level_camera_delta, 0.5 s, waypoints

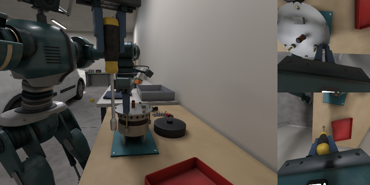R -55 -38 280, 0 100 2, 89 -1 46, 29. L -45 159 486, 0 100 0, -9 0 -100, 10. Base. Camera 327, 0 19 98, 100 0 0

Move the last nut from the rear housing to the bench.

R500500500500500500471 L500499500500369500490
